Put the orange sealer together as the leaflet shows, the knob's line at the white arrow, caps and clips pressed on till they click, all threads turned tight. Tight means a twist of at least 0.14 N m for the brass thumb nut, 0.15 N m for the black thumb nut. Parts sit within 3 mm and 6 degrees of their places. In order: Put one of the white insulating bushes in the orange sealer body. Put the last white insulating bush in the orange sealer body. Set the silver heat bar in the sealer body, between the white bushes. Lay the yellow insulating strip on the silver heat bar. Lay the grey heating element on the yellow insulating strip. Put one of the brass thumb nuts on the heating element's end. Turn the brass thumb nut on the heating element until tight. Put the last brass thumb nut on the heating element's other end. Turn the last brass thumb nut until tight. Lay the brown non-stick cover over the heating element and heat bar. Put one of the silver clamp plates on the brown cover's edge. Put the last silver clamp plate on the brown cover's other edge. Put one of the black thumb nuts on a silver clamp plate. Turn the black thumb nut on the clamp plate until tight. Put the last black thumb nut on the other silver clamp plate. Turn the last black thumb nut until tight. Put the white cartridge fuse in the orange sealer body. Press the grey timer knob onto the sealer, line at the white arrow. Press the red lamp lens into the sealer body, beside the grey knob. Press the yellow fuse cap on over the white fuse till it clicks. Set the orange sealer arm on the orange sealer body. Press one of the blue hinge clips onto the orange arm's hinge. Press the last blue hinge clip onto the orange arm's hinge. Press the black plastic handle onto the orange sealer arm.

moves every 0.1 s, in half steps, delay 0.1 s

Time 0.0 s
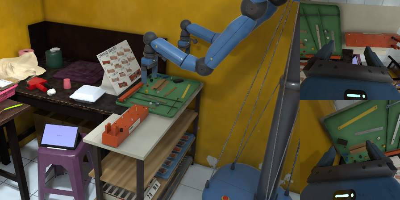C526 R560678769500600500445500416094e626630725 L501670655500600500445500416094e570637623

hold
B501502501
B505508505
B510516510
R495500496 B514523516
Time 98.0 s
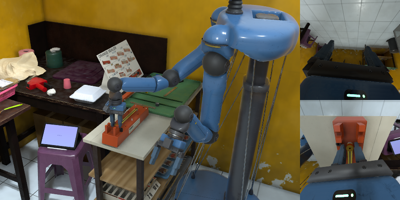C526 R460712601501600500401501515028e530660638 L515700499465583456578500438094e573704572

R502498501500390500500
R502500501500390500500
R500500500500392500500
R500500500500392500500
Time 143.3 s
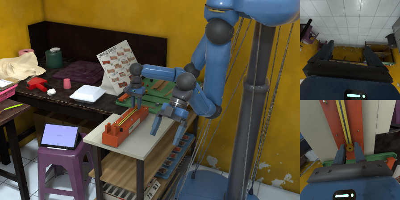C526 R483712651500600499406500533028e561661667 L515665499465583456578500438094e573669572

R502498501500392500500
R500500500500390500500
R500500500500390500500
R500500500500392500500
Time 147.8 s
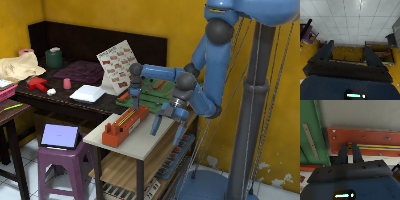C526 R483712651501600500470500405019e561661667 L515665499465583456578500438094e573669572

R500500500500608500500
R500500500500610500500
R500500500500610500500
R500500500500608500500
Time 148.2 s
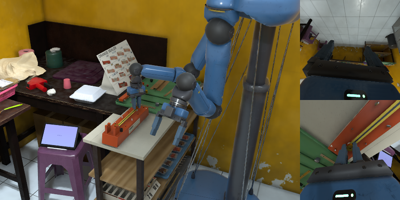C526 R483712651501600500409501458019e561661667 L515665499465583456578500438094e573669572

R500502500500608500500
R500502500500610500500
R500502500500610500500
R500502500500606500500
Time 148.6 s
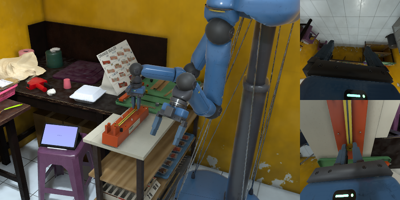C526 R483712651500600499408501540019e561661667 L515665499465583456578500438094e573669572

R500502500500588500500
R500502500500564500500
R500502500500536500500
hold
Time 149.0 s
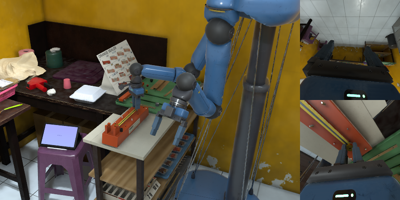C526 R483712651500600499453501588019e561661667 L515665499465583456578500438094e573669572

hold
R500500500500500500510
R500500500500500500509
hold
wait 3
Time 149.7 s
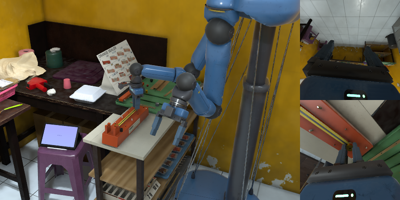C526 R483712651500600499458501591019e561661667 L515665499465583456578500438094e573669572

hold
hold
R500500500500494500500
R500500500500474500500
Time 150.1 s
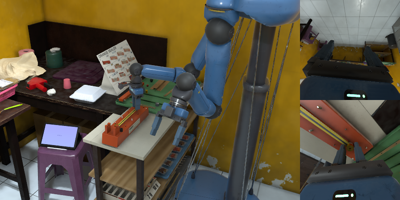C526 R483712651500600499458501591028e561661667 L515665499465583456578500438094e573669572

R500500500500448500500
R500500500500420500500
R500500500500400500500
R502498501500394500500
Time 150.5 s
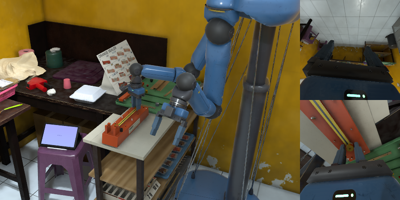C526 R483712651500600499427501568028e561661667 L515665499465583456578500438094e573669572

R502498501500392500500
R500500500500392500500
R500500500500392500500
R500500500500390500500
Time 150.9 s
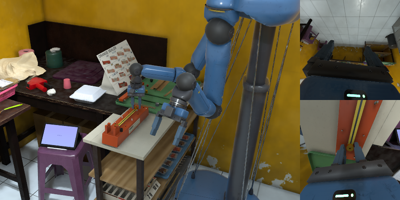C526 R483712651500600500400500492028e561661667 L515665499465583456578500438094e573669572

R500500500500390500500
R500500500500390500500
R500498500500392500500
R500498500500392500500
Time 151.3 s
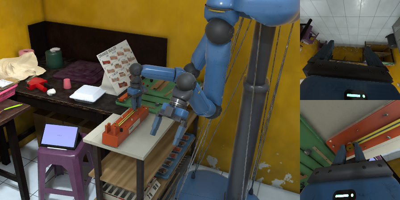C526 R483712651500600500440500420028e561661667 L515665499465583456578500438094e573669572

R500500500500392500500
R500500500500390500500
R502500501500390500500
R502500501500392500500
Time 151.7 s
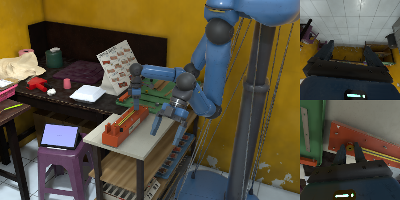C526 R483712651500600500519500402028e561661667 L515665499465583456578500438094e573669572

R500500500502392501500
R500500500502392501500
R500498500500390500500
R500498500500390500500
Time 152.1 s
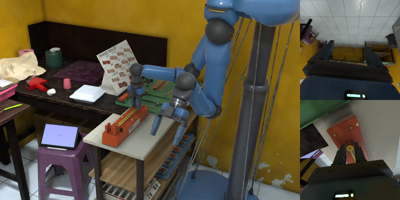C526 R483712651500600501586501448028e561661667 L515665499465583456578500438094e573669572

R500500500500392500500
R500500500500392500500
R500500500500390500500
R500500500500390500500
